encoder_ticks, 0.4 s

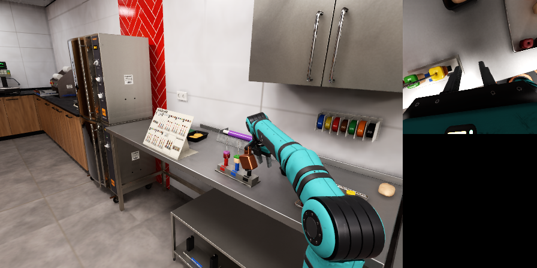R joints -62 -7 94 -18 81 -122, 392 467 148, 37 3 -93, 8 -100 0, 41. Base. Camera -396 -180 602, 52 80 -31, 84 -55 1
1348,1972,3117,1840,2968,662,41,0,0,2048

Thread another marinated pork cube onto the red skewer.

1504,1976,3141,1816,3009,860,41,0,0,2048
